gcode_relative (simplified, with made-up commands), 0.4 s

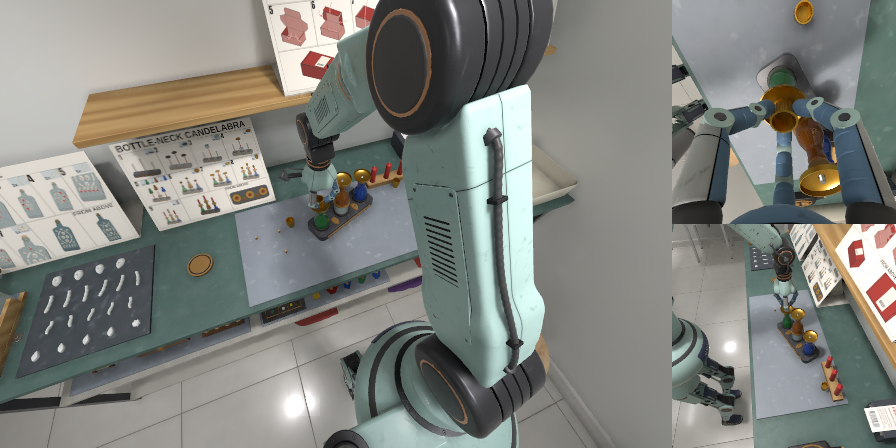R 479 75 176, 4 3 -100, 77 -64 1, 23, tips 0 -20 147, 17 9 146, -17 10 146. Base. Head -20 57. Camera 35 186 746, 51 -19 -84, -35 -94 0

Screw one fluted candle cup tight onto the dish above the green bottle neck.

G91 G1 X-0.6 Y0.0 Z-0.3 A1.4 B2.6 C-51.6 S8.2
M100 (middle) -1.6 -0.3 0.5
